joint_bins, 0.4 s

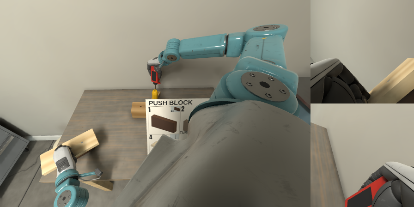R joints 98 96 -110 108 55 -42 44, 423 -531 195, 5 -3 -100, 96 -27 5, 32, tips -6 22 121, 17 66 124, 5 73 125. L joints 19 12 -56 90 -60 -39 82, 507 -14 92, 68 -20 -71, -68 19 -71, 0, tips 21 -44 80, 17 -51 125, 6 -43 74. Torso joints 374. Base. Head -55 49. Camera 90 -64 627, 37 -54 -76, -82 -57 0

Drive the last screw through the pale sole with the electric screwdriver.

130 128 133 127 134 123 122 47 128 128 128 128 128 128 128 128 128 128 128 128 128 128 128 128 0 128 128 128 128 128 128 128 128 128 128 128 128 128 128 128
